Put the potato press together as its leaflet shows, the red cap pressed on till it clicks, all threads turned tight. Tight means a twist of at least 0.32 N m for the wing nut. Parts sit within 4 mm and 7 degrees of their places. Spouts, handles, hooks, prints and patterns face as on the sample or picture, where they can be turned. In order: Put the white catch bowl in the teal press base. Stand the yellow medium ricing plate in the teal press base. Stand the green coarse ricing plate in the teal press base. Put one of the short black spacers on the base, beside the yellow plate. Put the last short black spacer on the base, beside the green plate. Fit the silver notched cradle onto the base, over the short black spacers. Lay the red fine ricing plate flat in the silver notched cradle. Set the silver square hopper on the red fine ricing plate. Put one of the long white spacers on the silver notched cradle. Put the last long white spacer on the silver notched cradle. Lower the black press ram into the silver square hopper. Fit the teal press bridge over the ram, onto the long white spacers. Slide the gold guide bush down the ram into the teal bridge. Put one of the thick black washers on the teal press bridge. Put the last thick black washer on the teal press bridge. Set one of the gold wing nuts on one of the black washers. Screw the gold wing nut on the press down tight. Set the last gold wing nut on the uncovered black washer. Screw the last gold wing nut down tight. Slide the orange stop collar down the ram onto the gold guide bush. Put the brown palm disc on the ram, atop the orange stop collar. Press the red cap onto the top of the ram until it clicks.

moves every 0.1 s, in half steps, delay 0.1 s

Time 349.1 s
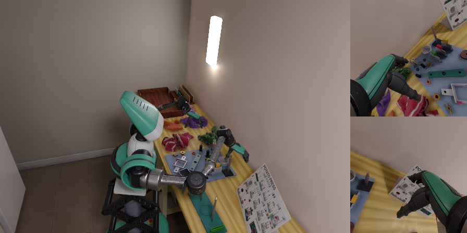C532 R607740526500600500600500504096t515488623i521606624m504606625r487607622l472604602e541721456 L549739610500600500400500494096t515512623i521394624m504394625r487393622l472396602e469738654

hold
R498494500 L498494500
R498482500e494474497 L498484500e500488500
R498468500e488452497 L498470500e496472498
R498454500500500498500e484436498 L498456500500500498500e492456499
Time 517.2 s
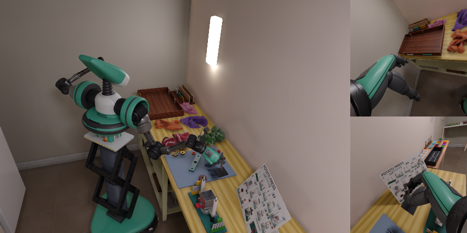C532 R581728513562565543557500418006t514535624i524554626m506558625r490542556l478542551e486752551 L387701710500600500451500413096t515512623i521394624m504394625r487393622l472396602e304693661

R451438416500498500500
R451444416500498500500
R450466414500498500500
R451494418
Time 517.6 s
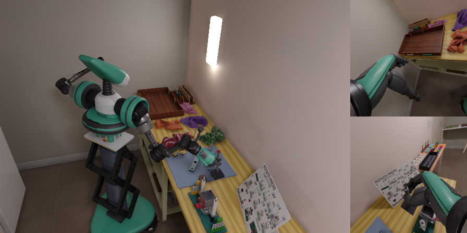C532 R572717497562565544558500418006t514535624i524554626m506558625r490542556l478542551e491748541 L387701710500600500451500413096t515512623i521394624m504394625r487393622l472396602e304693661

R465540440t504520493
R482578468500500500500
R493590489
R498578498
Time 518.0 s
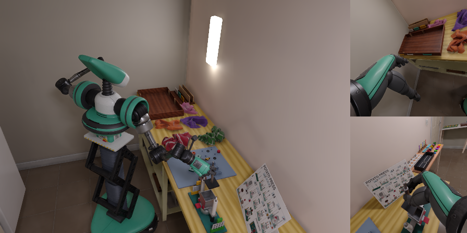C532 R565724484561565545559500419006t515535624i524554626m506558625r490542556l478542551e489748539 L386701709500600500451500413096t515512623i521394624m504394625r487393622l472396602e304693661

R500560500
R500544500
R498524500
hold
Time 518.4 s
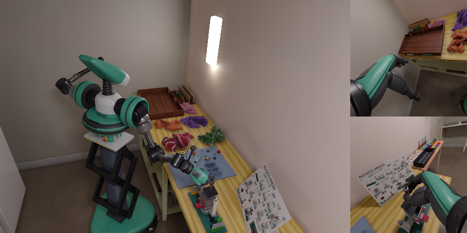C532 R565738484562565545559500419006t515535624i524554626m506558625r490542556l478542551e484751544 L387701710500600500451500413096t515512623i521394624m504394625r487393622l472396602e304693661

hold
hold
hold
hold
hold
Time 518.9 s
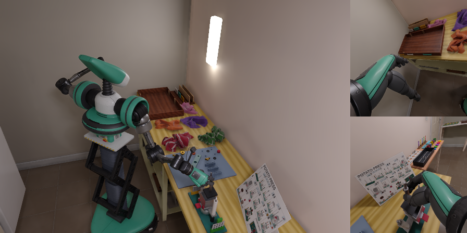C532 R565739484562565544558500419006t515535624i524554626m506558625r490542556l478542551e484752545 L387701710500600500451500413096t515512623i521394624m504394625r487393622l472396602e304693661

R500496502
hold
hold
hold
R500500500498498502500
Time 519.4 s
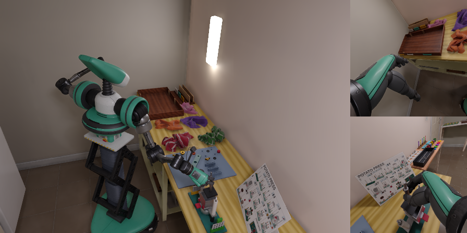C532 R565739484562565544558500419006t515535624i524554626m506558625r490542556l478542551e484752545 L387701710500600500451500413096t515512623i521394624m504394625r487393622l472396602e304693661

R502504500495498507500
R502506502492496513500
R502508502493496511500
R502508500495498506500
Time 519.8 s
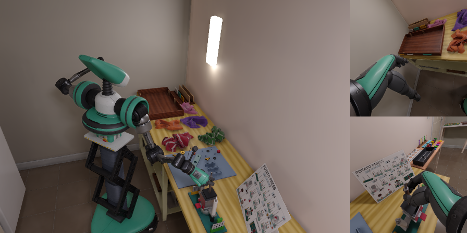C532 R565740484556571543560501420006t515535624i524554626m506558625r490542556l478542551e483752543 L387701710500600500451500413096t515512623i521394624m504394625r487393622l472396602e304693661

R500510500498500504500
R500510500
R500508500498500502500
R500510500
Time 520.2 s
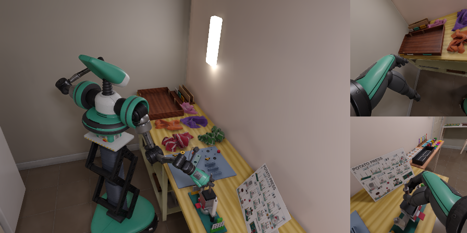C532 R565743484554573542560501420006t515535624i524554626m506558625r490542556l478542551e483752543 L386701710500600500451500413096t515512623i521394624m504394625r487393622l472396602e304693661

R500512500500500500500
R500514500
R500510500
hold
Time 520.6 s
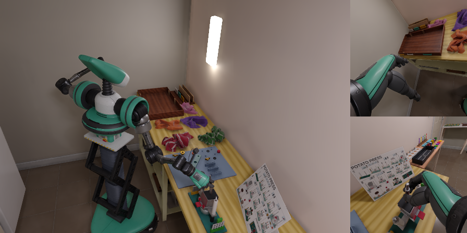C532 R565745484554573542561500420005t515536624i524553625m506558625r490542556l478542551e482752544 L386701710500600500451500413096t515512623i521394624m504394625r487393622l472396602e304693661

hold
R502500500
hold
hold
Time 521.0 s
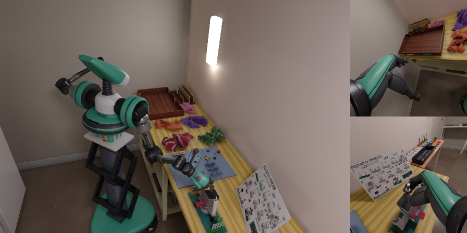C532 R565745484554573542561500420005t515536624i524553625m506558625r490542556l478542551e482752544 L386701710500600500451500413096t515512623i521394624m504394625r487393622l472396602e304693661

R500496500
R500494500
R500492500
R500490500
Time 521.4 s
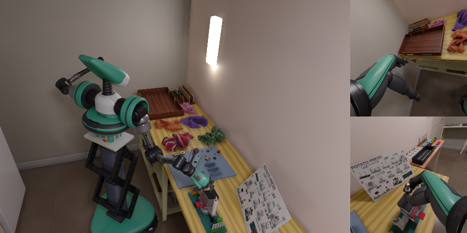C532 R565745484554573542561500420005t515536624i524553625m506558625r490542556l478542551e482752543 L386701710500600500451500413096t515512623i521394624m504394625r487393622l472396602e304693661

R500488500
R500488500
R500488500
R500488500
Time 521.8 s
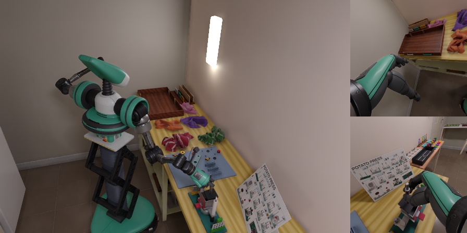C532 R565743484554573542561500420005t516536624i524553625m506558624r490542556l478542551e482752543 L387701710500600500451500413096t515512623i521394624m504394625r487393622l472396602e304693661

R500486500
R500484500t502520492i498492497m499492497
R500486500
R498490500
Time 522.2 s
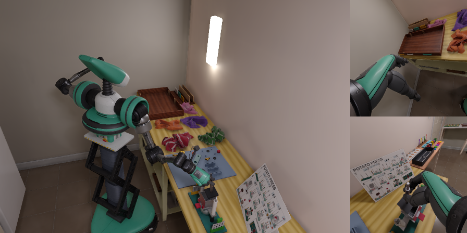C532 R565740484554573542561500420005t516536624i524554626m506558625r490542556l478542551e483751541 L387701710500600500451500413096t515512623i521394624m504394625r487393622l472396602e304693661

R498494500
hold
hold
hold
R496500498
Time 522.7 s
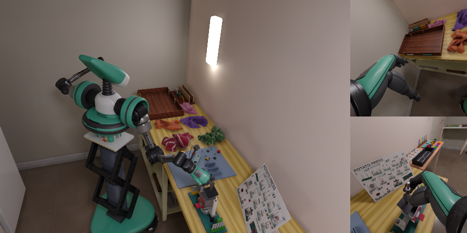C532 R565739484554573542561500420005t516536624i524554626m505558625r490542556l478542551e483751541 L387701710500600500451500413096t515512623i521394624m504394625r487393622l472396602e304693661

R493500495500498500500
R493500495
R493498493500498500500
R491498493500496500500t501518492i497491496m500491496
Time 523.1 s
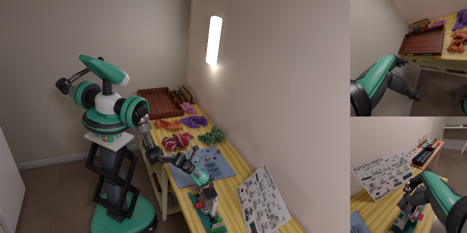C532 R564740483554573542562501421005t516537624i524554626m505558625r490542556l478542551e483751540 L387701710500600500451500413096t515512623i521394624m504394625r487393622l472396602e304693661

R491498493
R493500495
R494500495500498500500
R494498497
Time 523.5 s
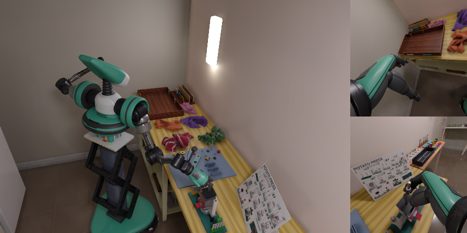C532 R562740482553573543563500422005t515536623i523554625m505558625r490542556l478542551e483751539 L387701710500600500451500413096t515512623i521394624m504394625r487393622l472396602e304693661

hold
R498498500
hold
hold
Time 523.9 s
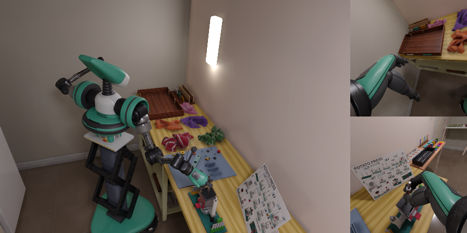C532 R562740482553573543563500423005t515536623i523554625m505558625r490542556l478542551e482751539 L387701710500600500451500413096t515512623i521394624m504394625r487393622l472396602e304693661

R500500496500502500500
R499500494t501518493
R499500494500502500500
R499502494
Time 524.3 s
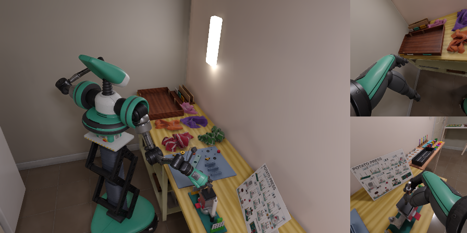C532 R562740481553573543563500422005t515536623i523554625m505558625r490542556l478542551e482751539 L387701710500600500451500413096t515512623i521394624m504394625r487393622l472396602e304693661

R500504496
R500504498
R498504498
R498504498
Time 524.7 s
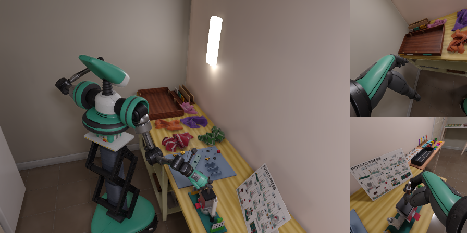C532 R562741480553573543562501422005t515536623i523554625m505558625r490542556l478542551e482751539 L387701710500600500451500413096t515512623i521394624m504394625r487393622l472396602e304693661

hold
hold
hold
R498500500t500518494m500490496
hold
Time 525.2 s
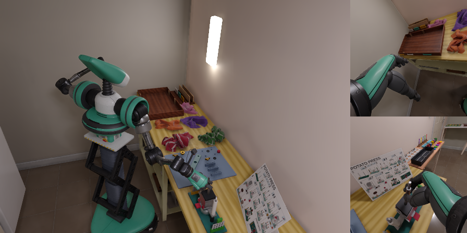C532 R562742480553573543562501422005t515536623i523554625m505558625r490542556l478542551e482751539 L387701710500600500451500413096t515512623i521394624m504394625r487393622l472396602e304693661

R496502498500502498500
R498504498
R498506500500500500500
R500508502
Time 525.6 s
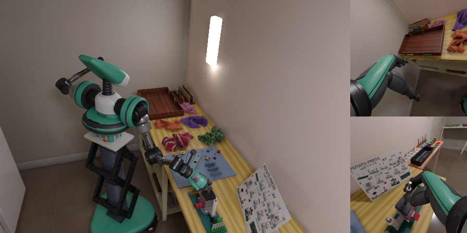C532 R562743479554573542562500421005t514536624i523554625m505558625r490542556l478542551e482751539 L387701710500600500451500413096t515512623i521394624m504394625r487393622l472396602e304693661

R500510502
R500510500
R500508500
R500508500
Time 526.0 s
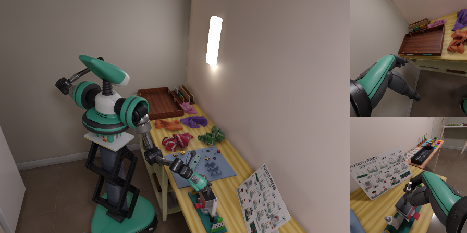C532 R562745479553573542562500421005t514536624i523554625m505558625r490542556l478542551e481752540 L387701710500600500451500413096t515512623i521394624m504394625r487393622l472396602e304693661

R500508502
hold
R500500500
hold
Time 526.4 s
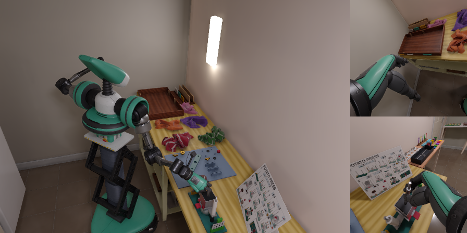C532 R562747480554573543562500421005t514536624i523554625m505558625r490542556l478542551e481752541 L387701710500600500451500413096t515512623i521394624m504394625r487393622l472396602e304693661

Ri499492497m500489495
R498500500
R496504502
R496508502
R498510502
R498510500
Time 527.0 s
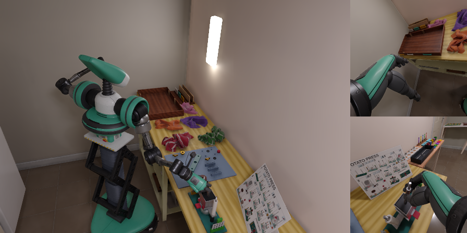C532 R561748480554573542562500421004t514536624i524553625m506558625r490542556l478542551e480753542 L387701710500600500451500413096t515512623i521394624m504394625r487393622l472396602e304693661

R498510500
R498510500
R500510500
R500510500
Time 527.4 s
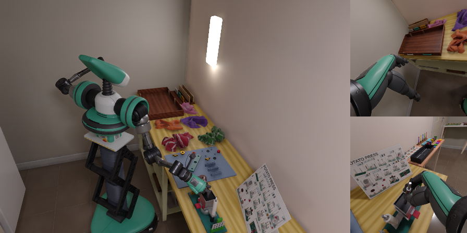C532 R561750480554573542562500421004t514536624i524553625m506558625r490542556l478542551e479753542 L387701710500600500451500413096t515512623i521394624m504394625r487393622l472396602e304693661

R500510500
R500508502
R500508502498500502500
R502508502
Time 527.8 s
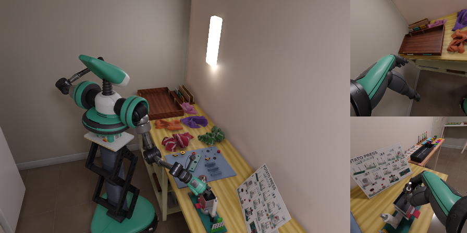C532 R561753480554573543562500421004t514536624i524553625m506558625r490542556l478542551e479753543 L387701710500600500451500413096t515512623i521394624m504394625r487393622l472396602e304693661

R504508504498500504500
R504508504496500504500
R506506505495500506500
R505504507493500505500
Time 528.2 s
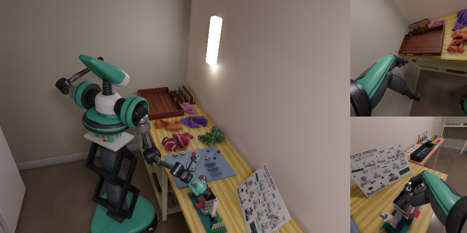C532 R562755481551576540562500421004t514536624i524553625m506558625r490542556l478542551e478754544 L387701710500600500451500413096t515512623i521394624m504394625r487393622l472396602e304693661

R507502509493500505500
R507502509493500505500
R507502509493500507500
R507502509493502507500
